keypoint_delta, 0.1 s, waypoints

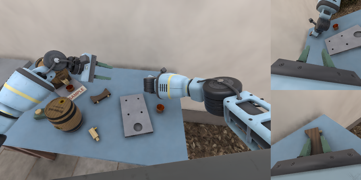R 167 572 557, 44 57 69, 84 1 -54, 32. L -123 379 419, 77 55 32, -14 64 -75, 42. Base. Camera 591, 0 77 64, 100 0 0

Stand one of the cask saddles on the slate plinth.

R503447491477511495466514513 L553497508500499500500500500 B500500500
